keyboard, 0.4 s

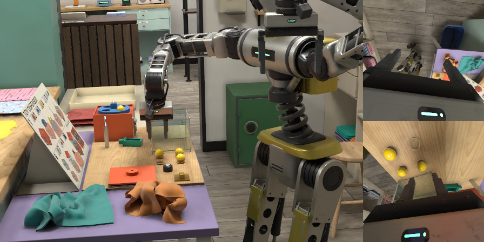R -104 601 1964, 0 97 26, -100 0 -2, 45. L 234 253 1307, 0 100 0, -100 0 7, 110. Base. Camera 697, -1 27 96, 100 4 0

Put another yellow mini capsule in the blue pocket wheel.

R> d1 f12 s2
